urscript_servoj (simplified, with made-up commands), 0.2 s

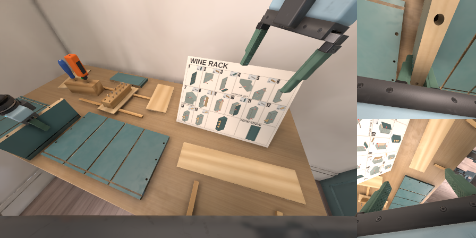R joints 155 43 -94 98 125 -99 -51, 461 -193 342, -6 17 -98, -94 -35 0, 108. L joints 100 76 -67 81 86 -85 -15, 508 567 74, 9 -3 -100, 33 94 0, 18. Torso joints 339. Base. Head 0 50. Camera 212 -3 475, 64 0 -77, 0 -100 0
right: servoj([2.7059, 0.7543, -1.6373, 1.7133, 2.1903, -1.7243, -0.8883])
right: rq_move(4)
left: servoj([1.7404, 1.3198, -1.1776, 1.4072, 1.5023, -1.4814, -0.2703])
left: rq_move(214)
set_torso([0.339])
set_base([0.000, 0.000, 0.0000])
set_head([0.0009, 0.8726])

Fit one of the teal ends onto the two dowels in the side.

right: servoj([2.7040, 0.7416, -1.6389, 1.6993, 2.1892, -1.7259, -0.8904])
left: servoj([1.7240, 1.2720, -1.2034, 1.3547, 1.4750, -1.4899, -0.2752])
left: rq_move(255)
set_base([0.000, 0.000, 0.0016])
